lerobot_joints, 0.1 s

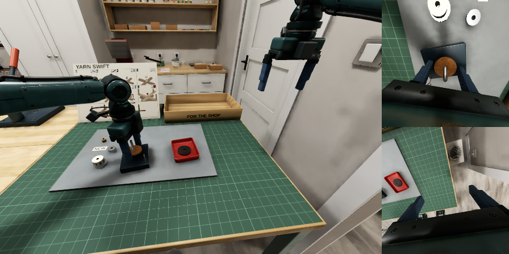R joints 138 39 -124 69 -57 103 -157, 501 -316 259, 1 0 -100, 0 -100 0, 110. L joints 112 32 -110 91 108 -82 132, 496 150 59, 0 0 -100, 98 -21 0, 62. Torso joints 293. Base. Camera 118 -9 381, 84 -8 -54, -10 -99 0
{"right_j1.pos": 138.1, "right_j2.pos": 39.2, "right_j3.pos": -123.5, "right_j4.pos": 68.7, "right_j5.pos": -57.2, "right_j6.pos": 102.9, "right_j7.pos": -157.5, "right_grip.pos": 100, "left_j1.pos": 111.8, "left_j2.pos": 32.5, "left_j3.pos": -110.2, "left_j4.pos": 90.9, "left_j5.pos": 108.3, "left_j6.pos": -82.0, "left_j7.pos": 131.7, "left_grip.pos": 57, "t1.pos": 292.9, "forward.pos": 0.0, "left.pos": 0.0, "turn_left.pos": 0.0}

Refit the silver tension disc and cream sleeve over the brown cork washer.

{"right_j1.pos": 138.1, "right_j2.pos": 39.2, "right_j3.pos": -123.5, "right_j4.pos": 68.7, "right_j5.pos": -57.2, "right_j6.pos": 102.9, "right_j7.pos": -157.5, "right_grip.pos": 100, "left_j1.pos": 112.2, "left_j2.pos": 32.5, "left_j3.pos": -109.8, "left_j4.pos": 90.7, "left_j5.pos": 108.7, "left_j6.pos": -82.7, "left_j7.pos": 131.6, "left_grip.pos": 57, "t1.pos": 292.9, "forward.pos": -0.1, "left.pos": 0.0, "turn_left.pos": 0.0}
